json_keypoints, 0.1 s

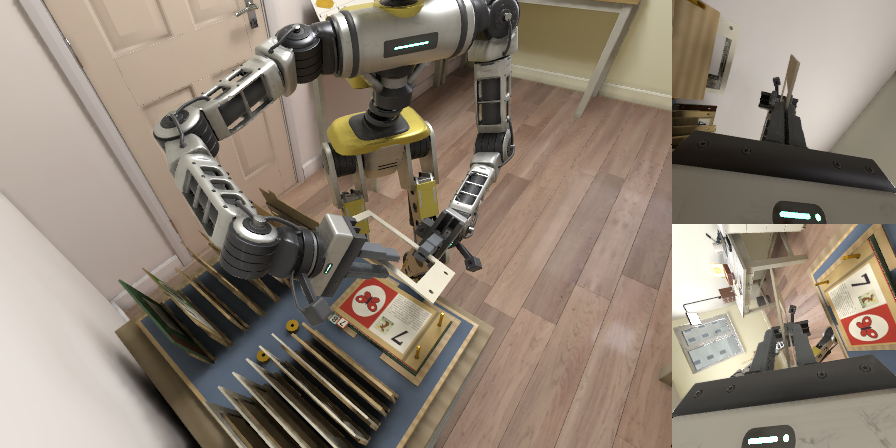R 501 -208 221, 0 86 -51, 8 -51 -86, 24. L 461 -118 163, 57 -68 45, -7 51 86, 2. Base. Camera 804 -340 642, -69 14 -71, 28 96 -7
{"right": {"points": [501.4, -310.7, 282.2, 499.6, -196.4, 239.6, 503.0, -219.1, 201.6]}, "left": {"points": [392.0, -36.0, 108.2, 459.9, -112.2, 172.3, 461.5, -123.6, 153.2]}, "base": [0.0, 0.0, 0.000]}

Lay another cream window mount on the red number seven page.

{"right": {"points": [501.5, -315.7, 285.2, 499.6, -201.4, 242.6, 503.1, -224.1, 204.6]}, "left": {"points": [391.8, -35.9, 108.1, 459.7, -112.6, 171.4, 461.2, -123.0, 153.9]}}
